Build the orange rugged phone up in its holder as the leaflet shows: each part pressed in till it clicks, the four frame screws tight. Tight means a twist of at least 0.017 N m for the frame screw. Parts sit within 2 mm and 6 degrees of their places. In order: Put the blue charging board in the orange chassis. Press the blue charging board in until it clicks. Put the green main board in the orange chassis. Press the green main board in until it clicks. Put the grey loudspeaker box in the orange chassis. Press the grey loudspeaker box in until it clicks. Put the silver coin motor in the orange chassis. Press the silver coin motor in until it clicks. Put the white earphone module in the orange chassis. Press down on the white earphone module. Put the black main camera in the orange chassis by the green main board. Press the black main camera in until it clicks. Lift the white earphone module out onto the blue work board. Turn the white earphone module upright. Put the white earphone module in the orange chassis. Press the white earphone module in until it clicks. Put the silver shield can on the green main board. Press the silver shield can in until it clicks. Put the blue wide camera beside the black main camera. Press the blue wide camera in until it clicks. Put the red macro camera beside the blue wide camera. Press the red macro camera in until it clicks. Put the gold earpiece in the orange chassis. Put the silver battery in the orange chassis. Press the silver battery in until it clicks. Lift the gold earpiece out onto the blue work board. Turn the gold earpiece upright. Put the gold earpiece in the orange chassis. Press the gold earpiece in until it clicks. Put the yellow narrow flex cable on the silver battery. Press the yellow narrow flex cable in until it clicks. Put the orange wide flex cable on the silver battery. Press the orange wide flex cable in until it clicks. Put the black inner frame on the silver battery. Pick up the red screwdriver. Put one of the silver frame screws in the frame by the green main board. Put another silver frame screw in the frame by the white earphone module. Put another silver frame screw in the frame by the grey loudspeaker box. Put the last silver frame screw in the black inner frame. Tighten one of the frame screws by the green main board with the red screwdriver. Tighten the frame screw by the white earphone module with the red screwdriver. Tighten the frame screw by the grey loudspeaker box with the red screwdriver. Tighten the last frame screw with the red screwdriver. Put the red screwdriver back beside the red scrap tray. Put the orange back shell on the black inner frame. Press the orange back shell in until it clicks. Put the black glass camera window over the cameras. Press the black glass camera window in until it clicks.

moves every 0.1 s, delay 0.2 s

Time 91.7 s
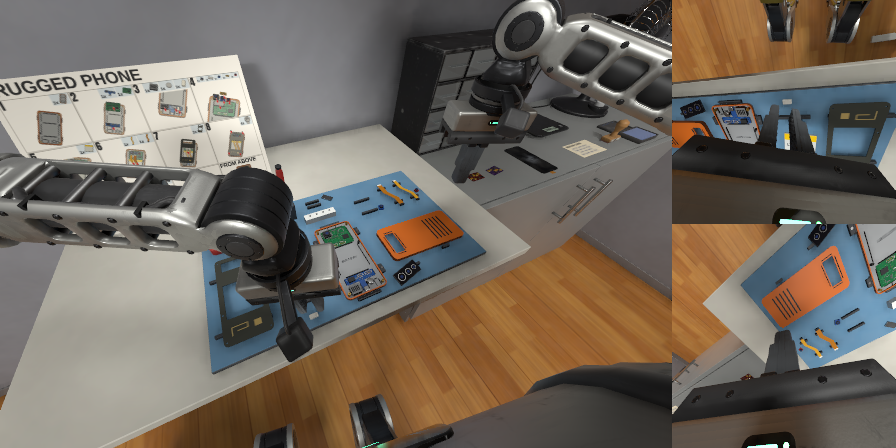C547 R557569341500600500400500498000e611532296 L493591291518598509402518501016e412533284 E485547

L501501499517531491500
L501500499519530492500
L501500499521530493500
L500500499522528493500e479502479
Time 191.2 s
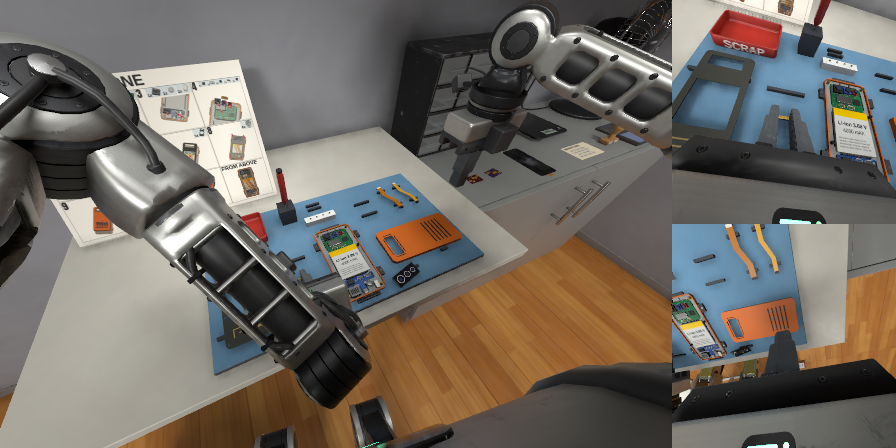C547 R557571341500600500591500541000e611535297 L483599308468558575592500539016e452521293 E485547

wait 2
L500499500
L500497500
L500495500
L500494500499500500500
L499496501494500497500
L499499501487500494500
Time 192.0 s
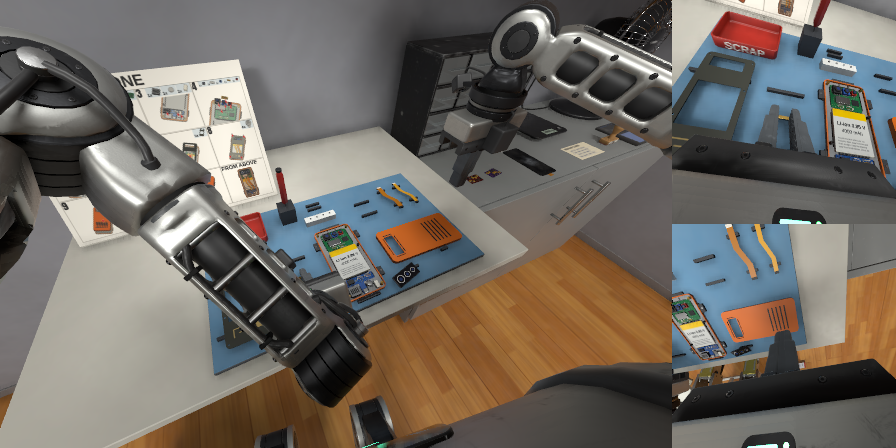C547 R557571341500600500591500541000e611535297 L484598308468558575592500539016e452520293 E485547

L499501501481500493500
L500501501478500491500
L500500501476500489500
L500500501474500489500
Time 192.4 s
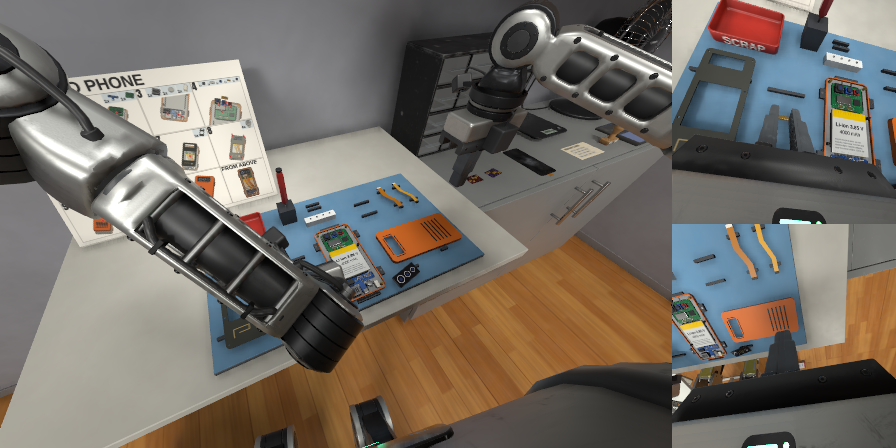C547 R557571341500600500591500541000e611535297 L483597308473573563592501539016e441516292 E485547

L500501500474500489500
L500502500474500489500
L500503500475500489500
L500503500477500490500
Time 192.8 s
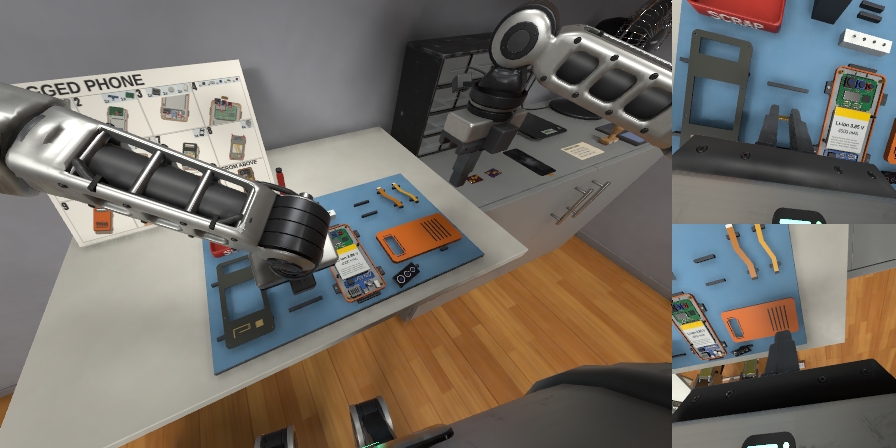C547 R557571341500600500591500541000e611535297 L483597308487594531592500539016e425516288 E485547

L500502499480501491500
L500502499484501493500
L500501500491500496500
L500501500
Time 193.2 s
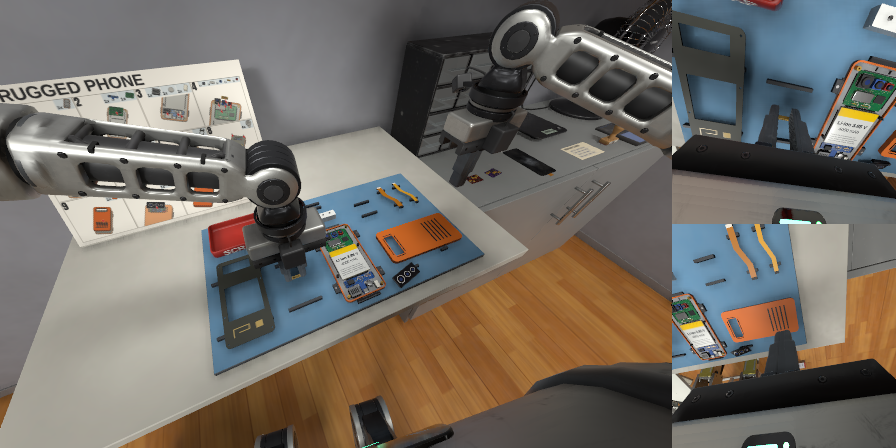C547 R557571341500600500591500541000e611535297 L483598308502600496592500539016e417523287 E485547

L500502500
L500505500
L500505500500500501500
L500504500
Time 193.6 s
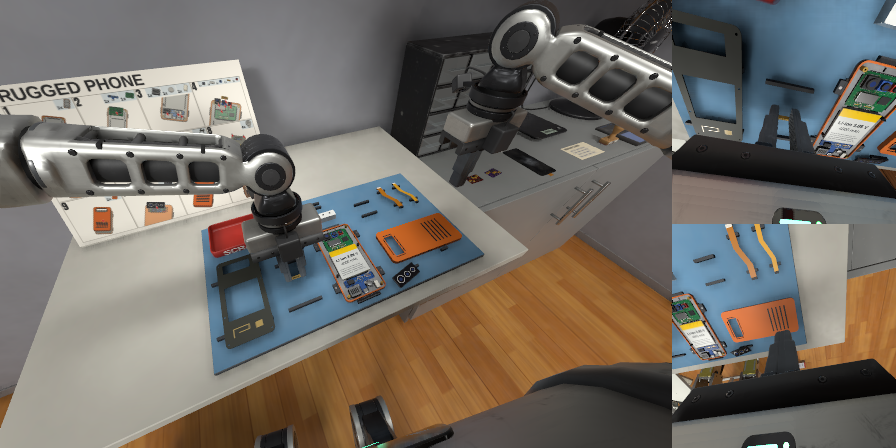C547 R557571341500600500591500541000e611535297 L483599308506599488592499539016e416526287 E485547

L500503500
hold
hold
L500500500500500500503
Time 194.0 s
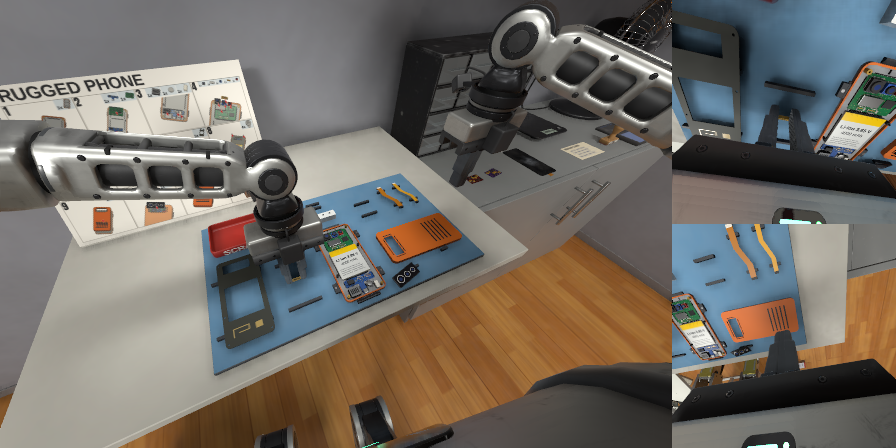C547 R557571341500600500591500541000e611535297 L483600308505599488592500539016e417527287 E485547

hold
L500500500500500500507
hold
hold
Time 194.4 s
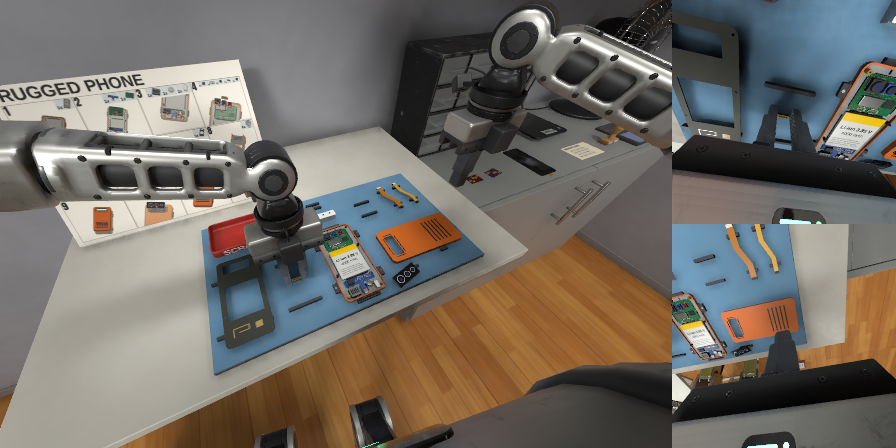C547 R557571341500600500591500541000e611535297 L483601308505599488592500539019e417527287 E485547

L500497500
L500494500e501493500
L500488500
L500484499
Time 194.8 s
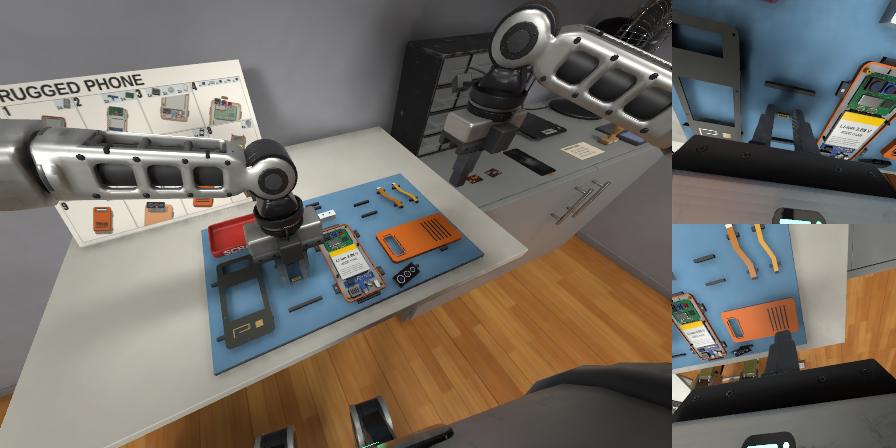C547 R557571341500600500591500541000e611535297 L483600308505599488592500539025e417527287 E485547

L500489500
L500496500
hold
hold
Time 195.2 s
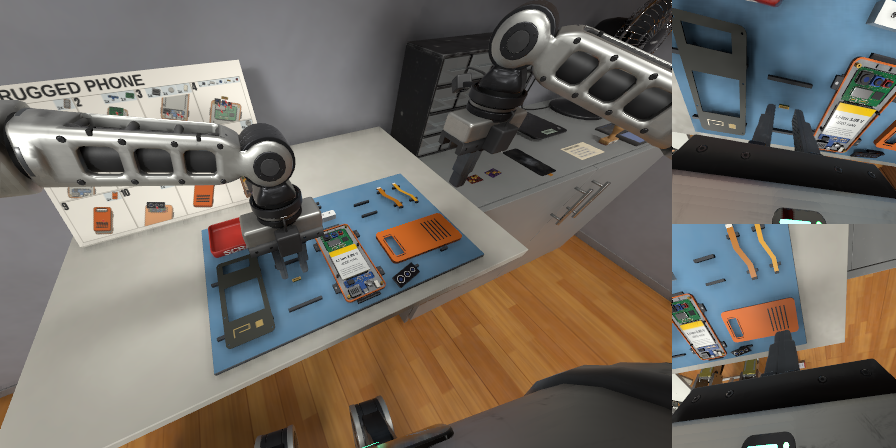C547 R557571341500600500591500541000e611535297 L483595308505599488592500539025e416523286 E485547

L499504501503499501500
L499507501507497503500
L500507500508497504500
L500507500507497503500
L500508500504498502500
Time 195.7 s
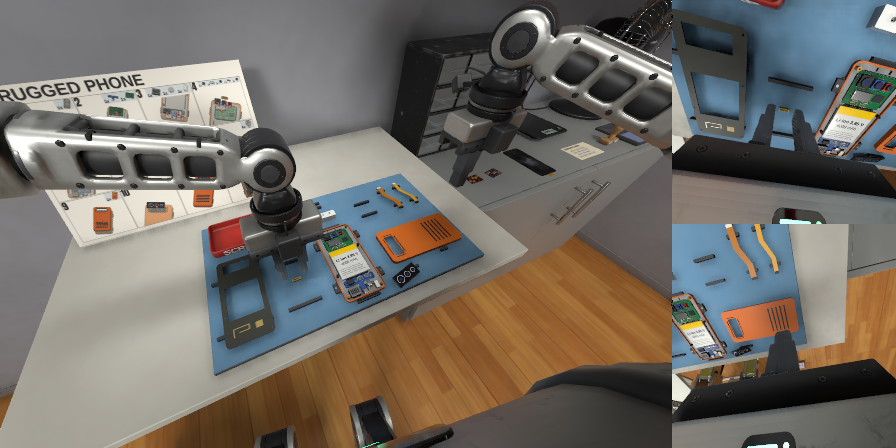C547 R557571341500600500591500541000e611536297 L483596308503600493591500541025e417523286 E485547

L500507500502500501500
L500505500
L500503500
L500502500
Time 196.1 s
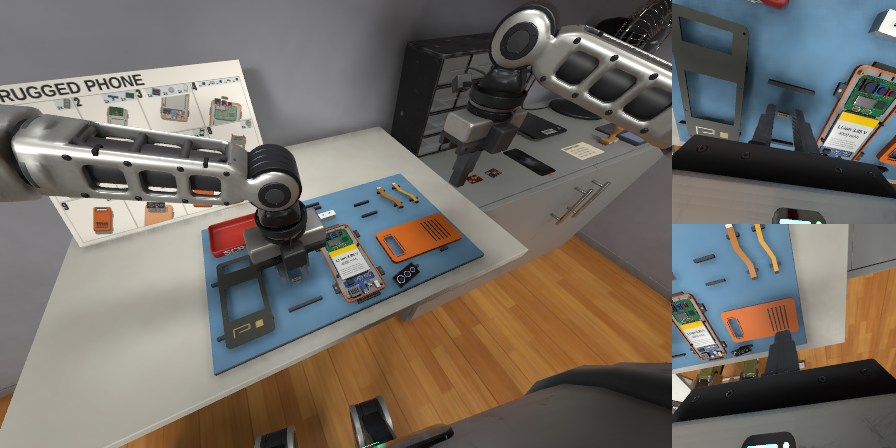C547 R557571341500600500591500541000e611535297 L483599308499600500590500543025e418523287 E485547

hold
hold
L500500500500500500494
hold
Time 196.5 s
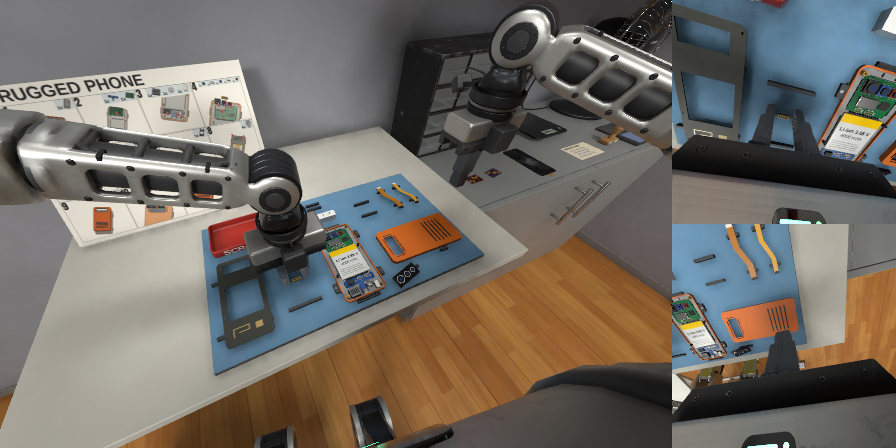C547 R557571341500600500591500541000e611535297 L483600308499600500590500543025e418523287 E485547

L500500500500500500497
hold
L500500500500500500495
hold
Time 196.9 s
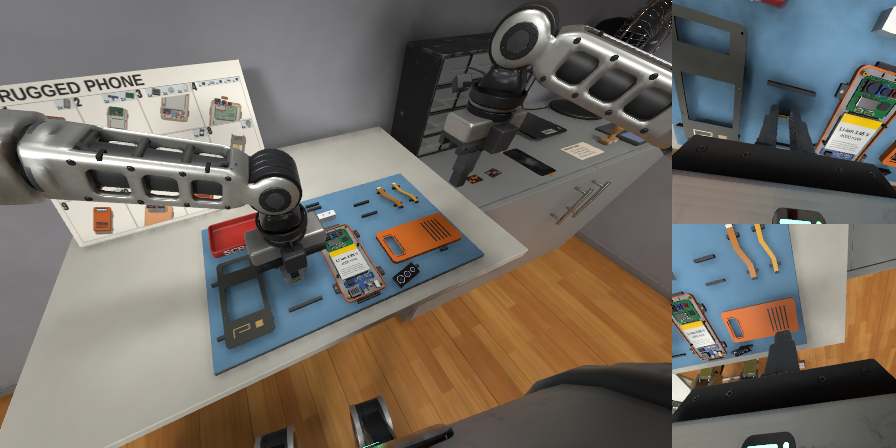C547 R557571341500600500591500541000e611535297 L483600309499600500590500543016e418523287 E485547

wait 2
L500497500
L500494500
L500490500
L501486502
L505485510
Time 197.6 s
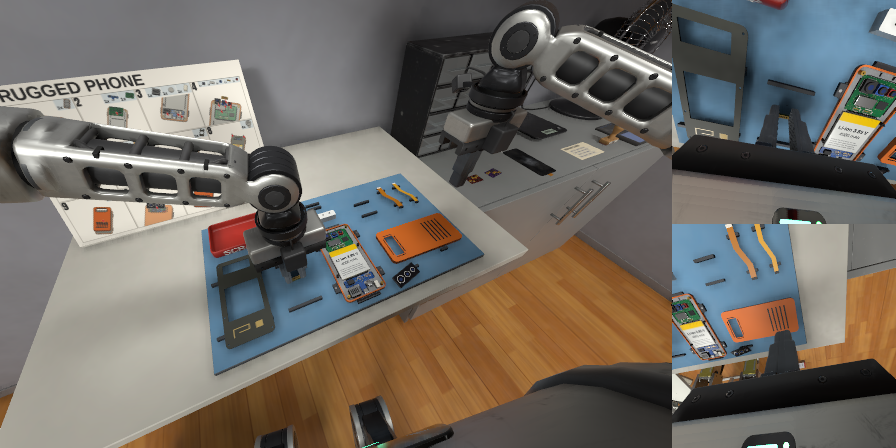C547 R557571341500600500591500541000e611535297 L483599309500600500590500543015e418523287 E485547

L511486521e514494505
L518491534500501500500e525498509
L523496542e535504512
L524502544500501499500
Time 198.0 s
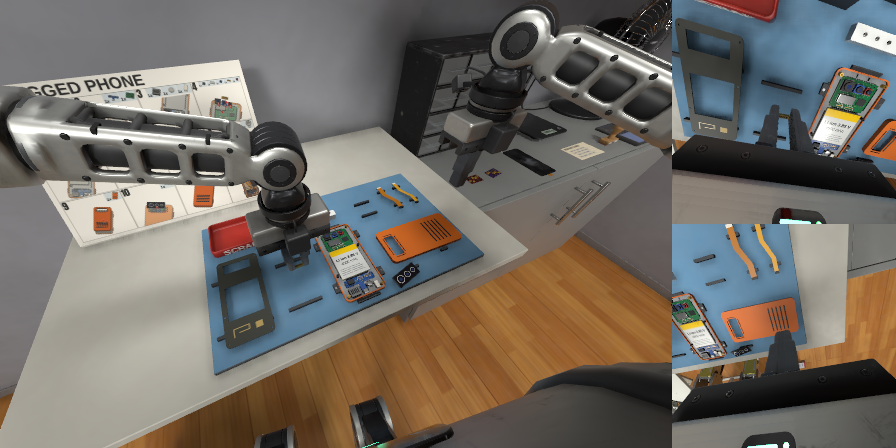C547 R557571341500600500591500541000e611536297 L485593313499600500590500543015e421520288 E485547

L523506543
L518511534501501500500
L512512523
L506508512
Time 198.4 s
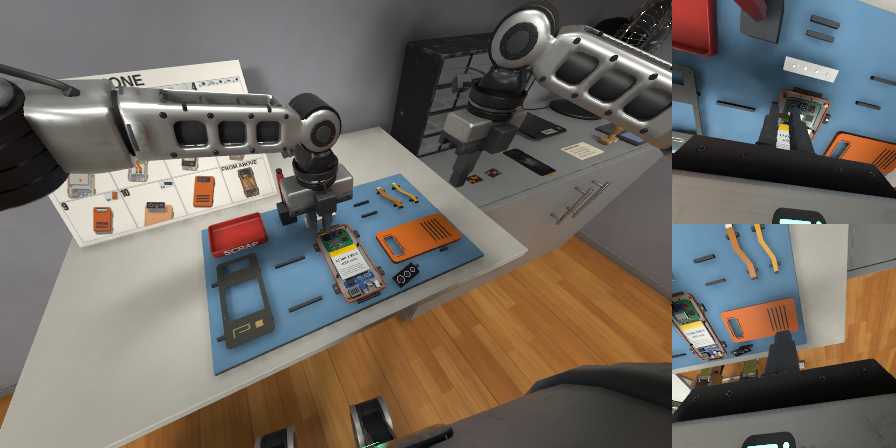C547 R557571341500600500591500541000e611535297 L495593332500600499591500542015e437524292 E485547

hold
hold
hold
L500502500
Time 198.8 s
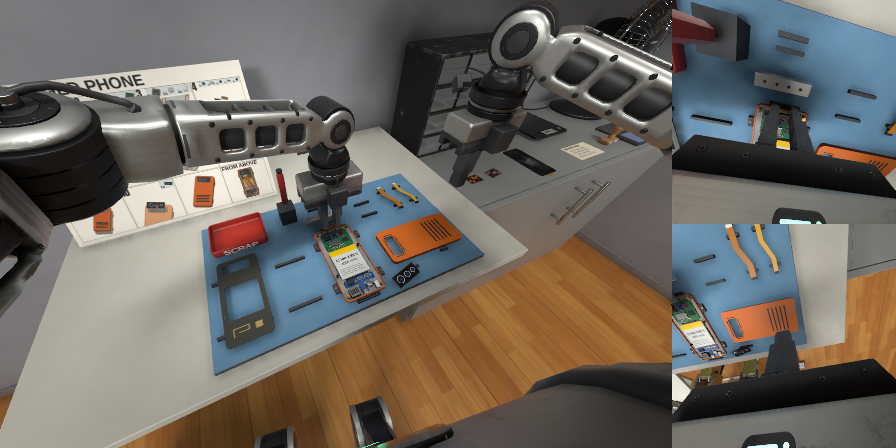C547 R557571341500600500591500541000e611535297 L499597338500600500591500541015e444528293 E485547

L500504500
L500504499
L500504500
L500503500
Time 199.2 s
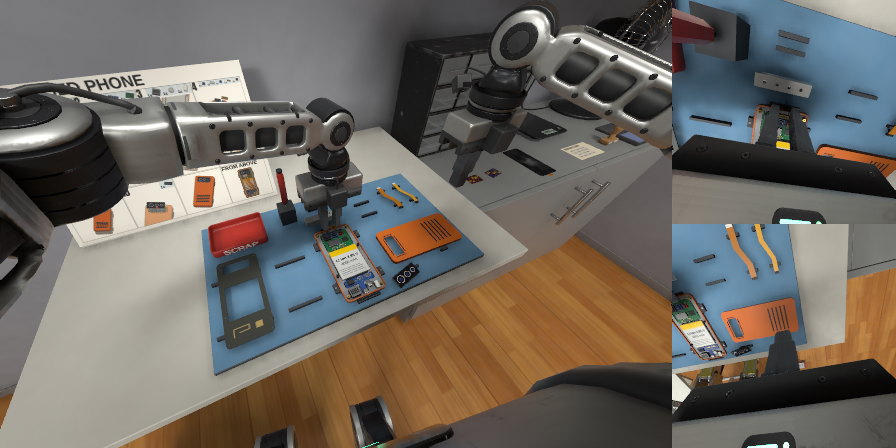C547 R557571341500600500591500541000e611536297 L499597338500600500591500541015e444528293 E485547

L500503500
hold
L500502500
hold
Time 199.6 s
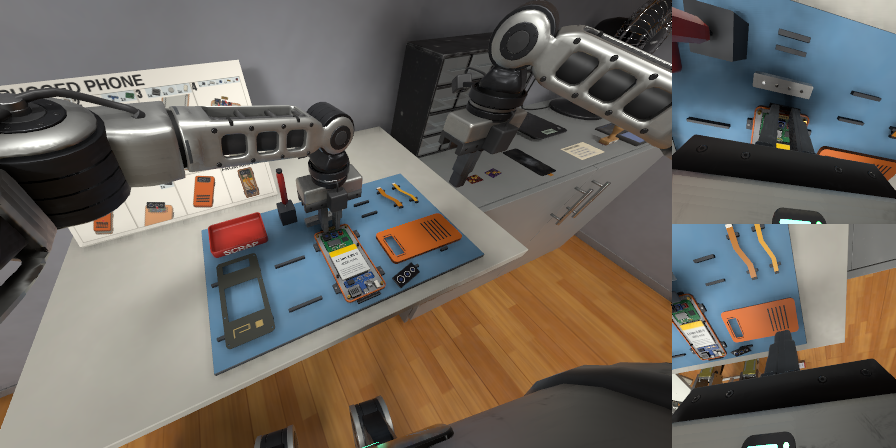C547 R557571341500600500591500541000e611536297 L499599338500600500591500541015e444529293 E485547

L500501500
hold
hold
hold
L499500501
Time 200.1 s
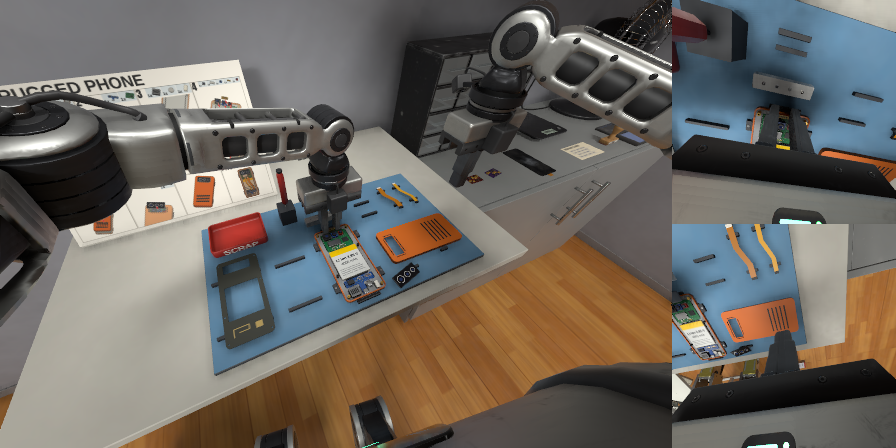C547 R557571341500600500591500541000e611536297 L499599338500600500591500541015e444530293 E485547

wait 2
L500500500500499500510
L500500500500499500506
L500500500500500500500
L500497500
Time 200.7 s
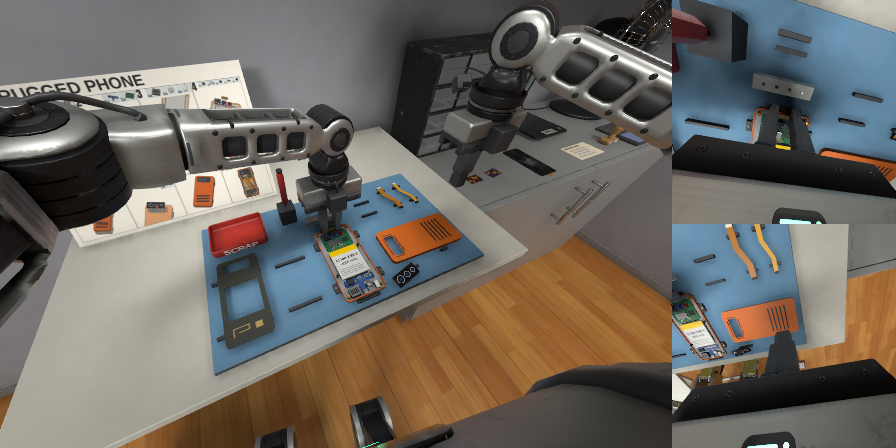C547 R557571341500600500591500541000e611536297 L499599338500600500591500541025e444530293 E485547

L500495500
L500494500
L500495500
hold
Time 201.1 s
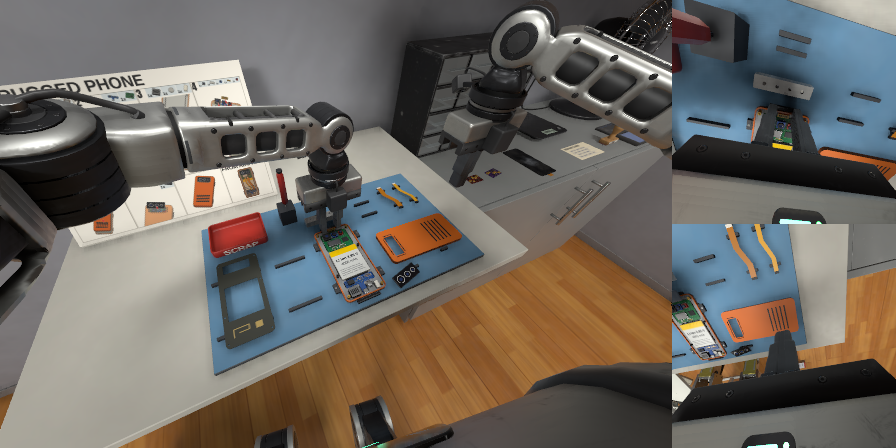C547 R557571341500600500591500541000e611535297 L499598338500600500591500541021e443529293 E485547

hold
L500500500500500500479
hold
hold
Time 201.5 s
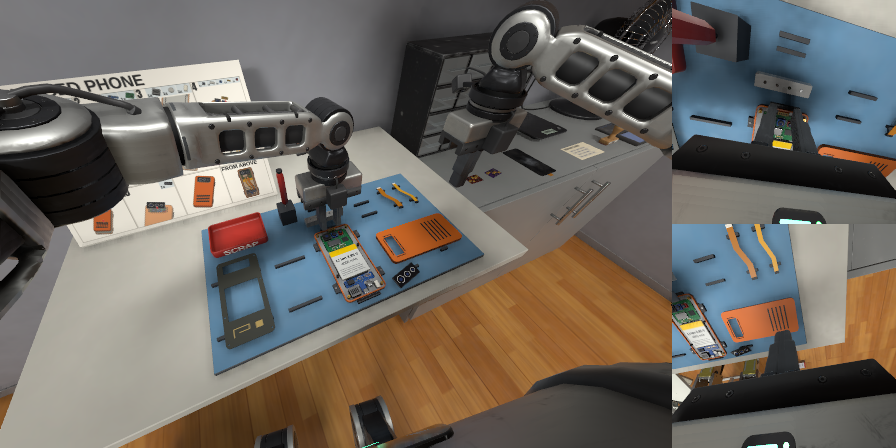C547 R557571341500600500591500541000e611536297 L499597338500600500591500541021e443528293 E485547

hold
hold
L502501499
L503503499
L503504499
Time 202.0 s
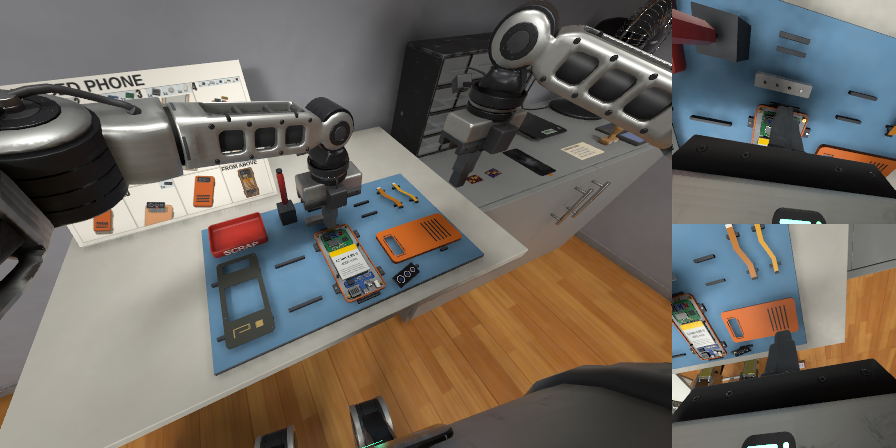C547 R557571341500600500591500541000e611536297 L499597338500600500591500541000e443528293 E485547

L501504500
L500504500
L500503500
L500502500
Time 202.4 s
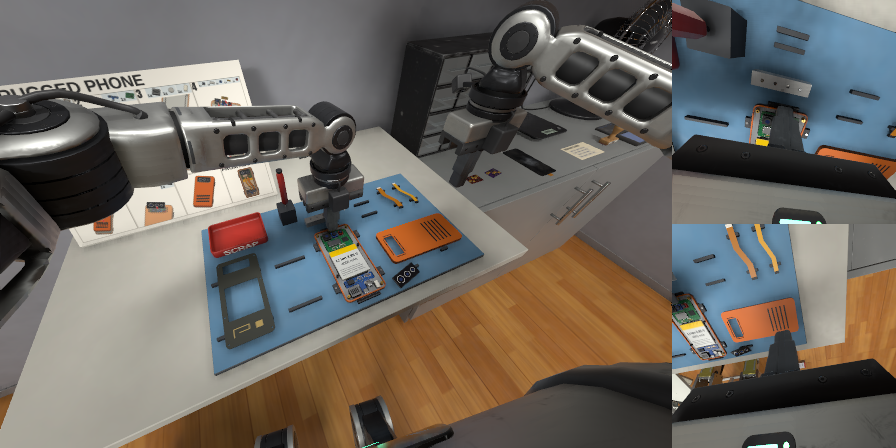C547 R557571341500600500591500541000e611536297 L499599338500600500591500541000e444529293 E485547

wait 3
L500504500
L500507500
L500511500
L500514500e503503501
L500514500e503504500
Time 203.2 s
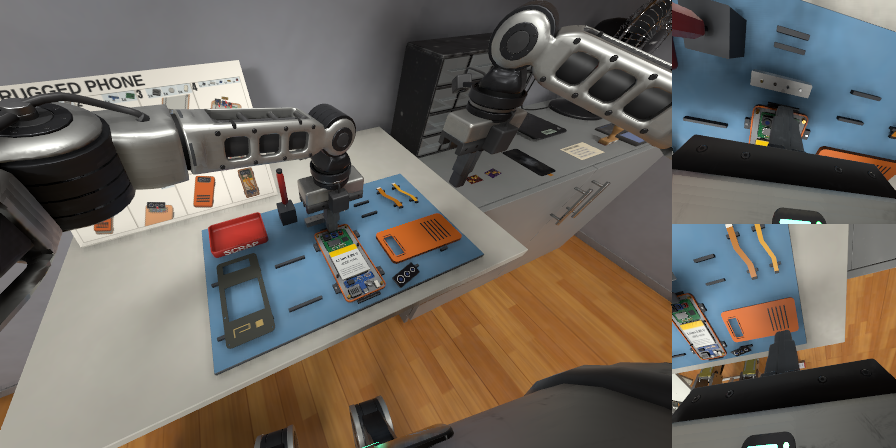C547 R557571341500600500591500541000e611536297 L499599338500600500591500541000e444530294 E485547

L500513500
L500509500
L500504500
L500503500
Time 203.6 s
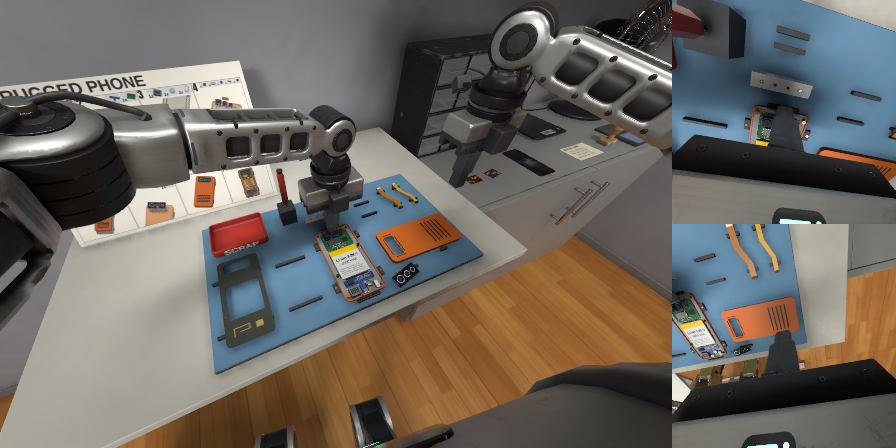C547 R557571341500600500591500541000e611536297 L499599338500600501591500541000e445529294 E485547

hold
hold
hold
R494502512500495500516 L500494500
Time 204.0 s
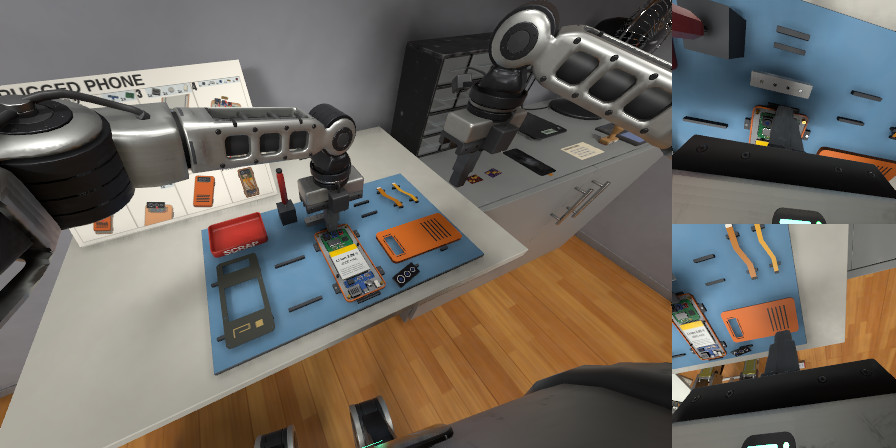C547 R557571341500600500591500541000e611536297 L499599338500600500591500541000e444529294 E485547

R488506525500489500500 L499486499
R484518534500483500500 L491480493
R482530538500480500500 L482478484
R481536538501480500500e473510521 L472476475e460477492
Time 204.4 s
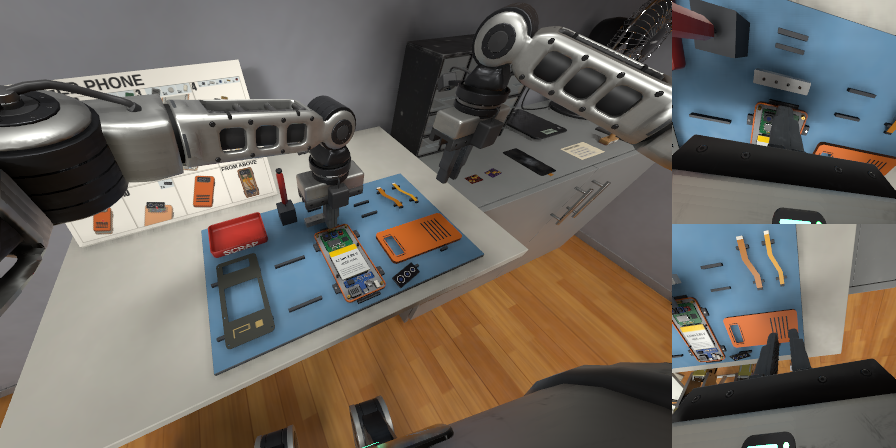C547 R554573348500600500586500551016e607536301 L499595337500600500591500541000e444528293 E485547

R483537536501481500500e473509518 L465474469e454475487
R487532528501486500500 L462474465e452477482
R491525519501491500500 L461475464
R496514509 L460477464
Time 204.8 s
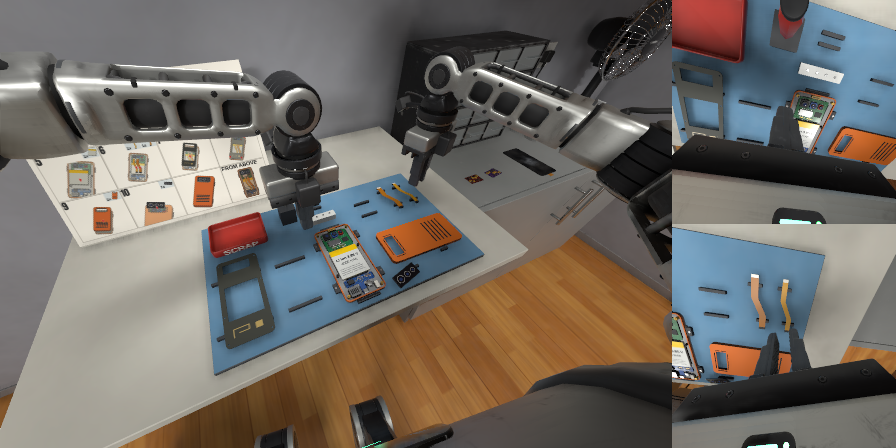C547 R546589364500600499568501573016e595541310 L486584326500600501591500541000e427519290 E485547

R499504503501499500500 L460478464
L460481463e459488468
L462485465e462490466
L469492471
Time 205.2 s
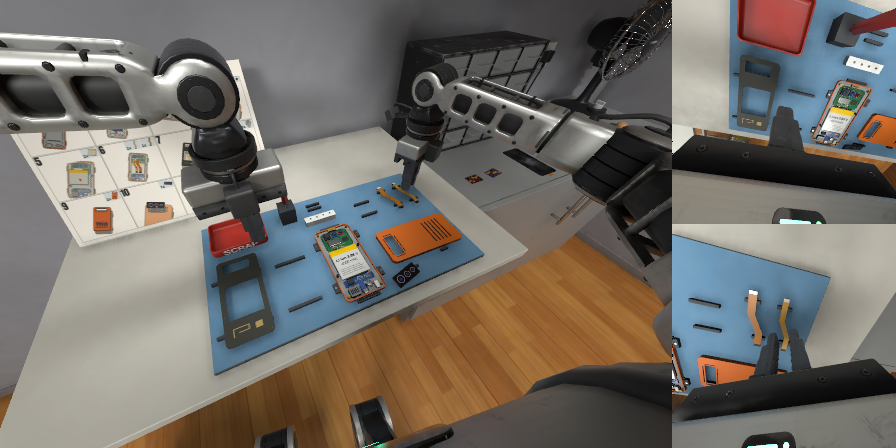C547 R545593367500600500564500577016e591543312 L469574310500600501591499541000e407512279 E485547

L477498479
L487501489
L496501496
hold
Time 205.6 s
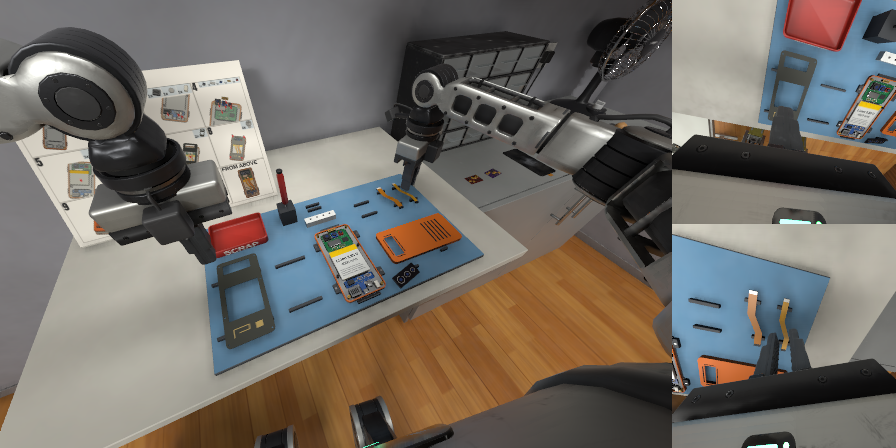C547 R545594368500600500564500577016e591543312 L457572299500600501591499541000e393510266 E485547

hold
R500505500
R501511499500499500500
R501513499
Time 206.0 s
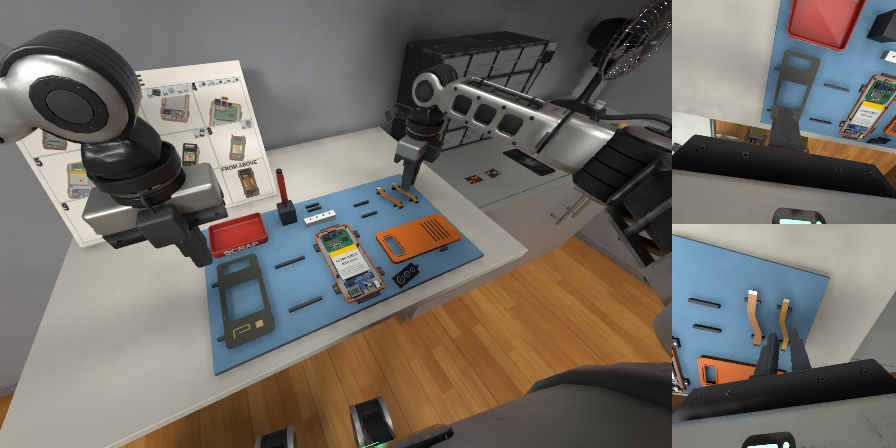C547 R545594368500600500564500577016e591543312 L456572298500600500591500541000e392510265 E485547

R501511500
R500508500
R499505500
hold
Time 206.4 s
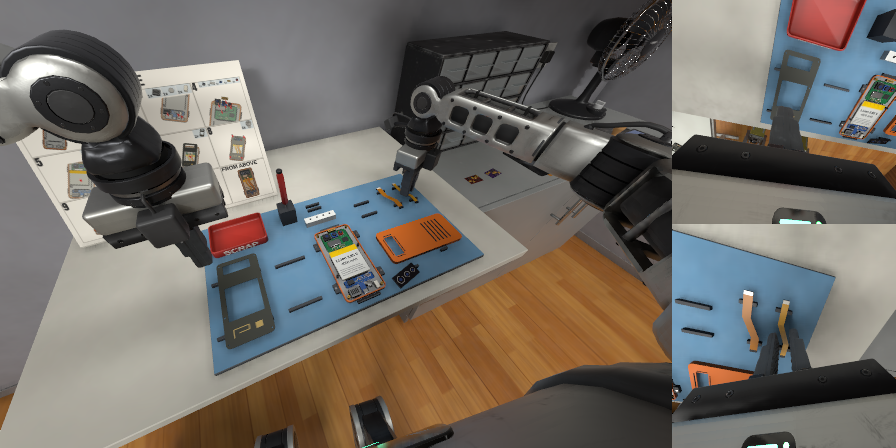C547 R545599367500600500563500577016e591545312 L456572298500600500591500541000e393510265 E485547

hold
R500500500500500500496
hold
R500500500500500500496
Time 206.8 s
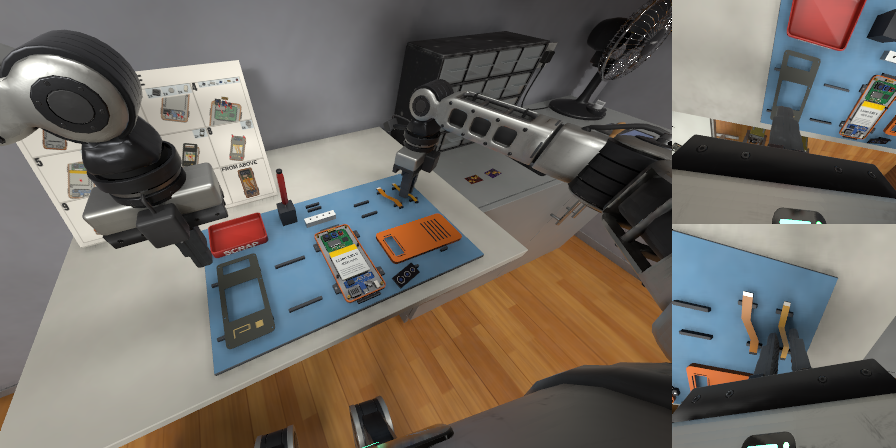C547 R545600367500600500563500577015e591546312 L456572298500600500591500541000e393510265 E485547

hold
R500500500500500500497
hold
hold
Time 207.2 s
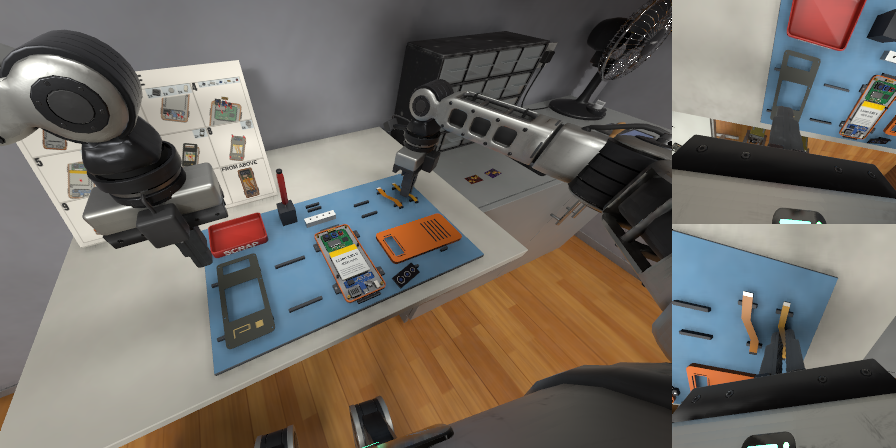C547 R545600367500600500563500577006e591546312 L456572298500600500591500541000e393510265 E485547

hold
R500493500
R499485498
R492483489
R484486478
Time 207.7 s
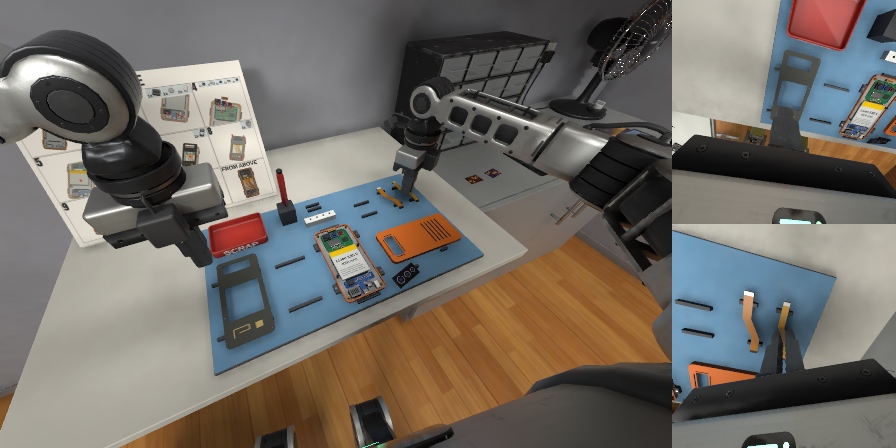C547 R545598367500600500563500577006e591545312 L456572298500600500591500541000e393510265 E485547

R475490466
R468493457
R465496453
R465498452
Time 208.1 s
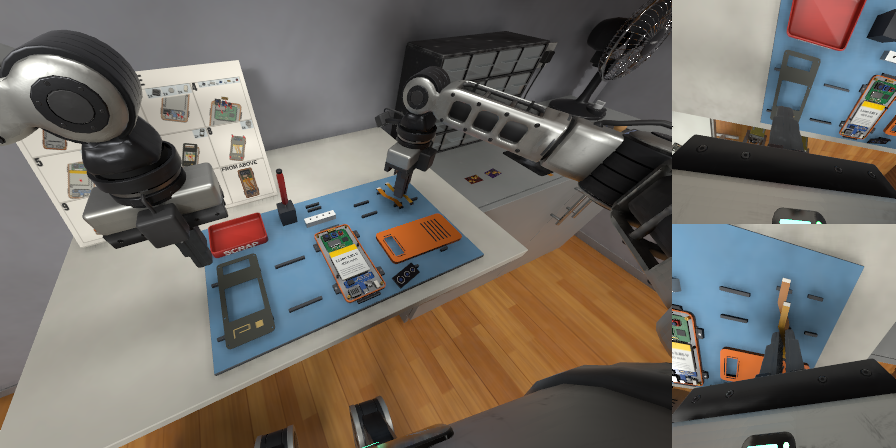C547 R536592356500600500563500577006e592544311 L456572298500600500591500541000e393510265 E485547

R465500452e490504505
R465501453e485504507
R466504454
R468506456
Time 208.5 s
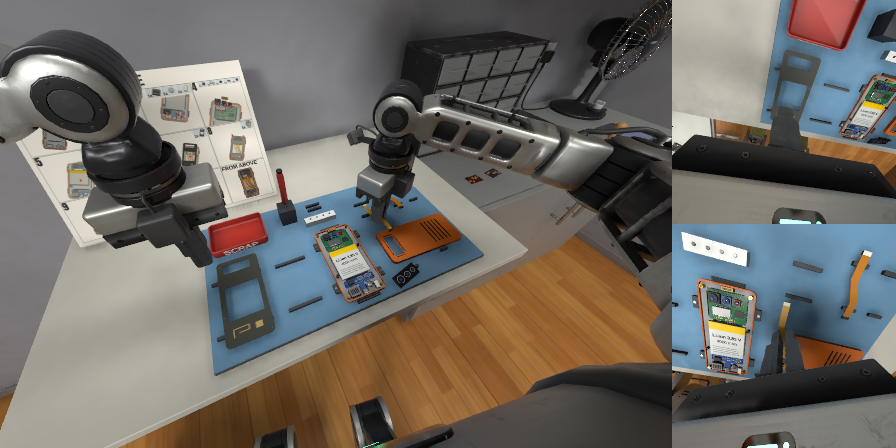C547 R521591335500600501563499577006e590546312 L456572298500600500591500541000e393510265 E485547

R474508464
R481508475
R490505487
R497502496
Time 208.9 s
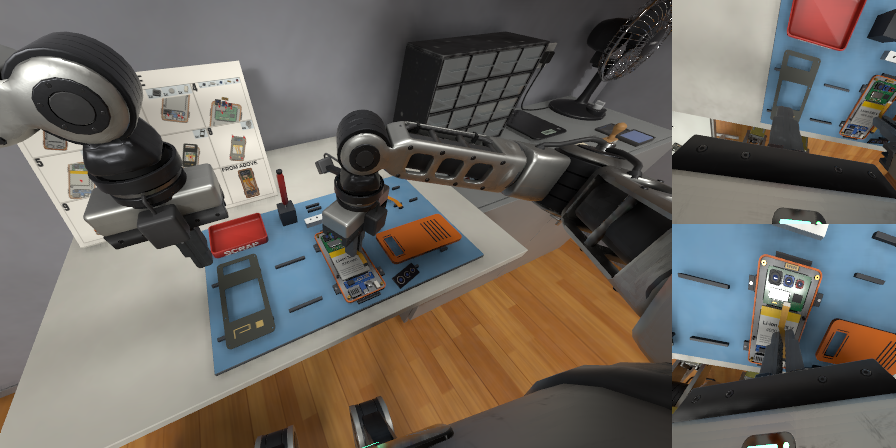C547 R509594318500600500563499577006e581550315 L456572298500600500591500541000e393510265 E485547

hold
hold
R500506500e501506500 Le500504499
R500511501
R500510501
